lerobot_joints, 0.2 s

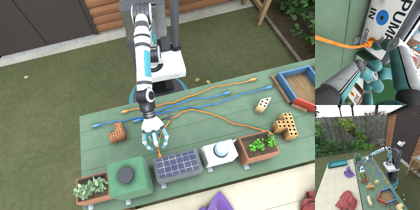R joints 9 4 112 32 17 -2, 692 -57 86, 76 4 -65, 55 -56 61, 41, tips 0 30 95, 27 -9 147, 16 22 108, -17 23 147, 16 4 113. Torso joints 428. Base. Camera 986 -10 1028, -48 -1 -88, 16 98 -10
{"j1.pos": 8.7, "j2.pos": 4.4, "j3.pos": 111.9, "j4.pos": 31.6, "j5.pos": 17.1, "j6.pos": -1.9, "grip.pos": 26, "thumb_x.pos": 0.0, "thumb_y.pos": 30.0, "thumb_z.pos": 95.5, "index_x.pos": 26.8, "index_y.pos": -9.2, "index_z.pos": 147.0, "middle_x.pos": 16.0, "middle_y.pos": 21.8, "middle_z.pos": 108.5, "ring_x.pos": -16.6, "ring_y.pos": 22.9, "ring_z.pos": 146.9, "little_x.pos": 15.9, "little_y.pos": 4.3, "little_z.pos": 113.3, "t1.pos": 427.6, "forward.pos": 0.0, "left.pos": 0.0, "turn_left.pos": 0.0}

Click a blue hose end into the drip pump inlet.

{"j1.pos": 6.9, "j2.pos": 2.2, "j3.pos": 113.0, "j4.pos": 11.9, "j5.pos": 16.4, "j6.pos": 22.0, "grip.pos": 25, "thumb_x.pos": 0.0, "thumb_y.pos": 27.6, "thumb_z.pos": 100.5, "index_x.pos": 26.9, "index_y.pos": -9.1, "index_z.pos": 146.9, "middle_x.pos": 16.4, "middle_y.pos": 22.4, "middle_z.pos": 108.7, "ring_x.pos": -16.5, "ring_y.pos": 22.3, "ring_z.pos": 146.4, "little_x.pos": 18.6, "little_y.pos": 6.0, "little_z.pos": 107.0, "t1.pos": 427.6, "forward.pos": 0.1, "left.pos": 0.0, "turn_left.pos": 0.0}
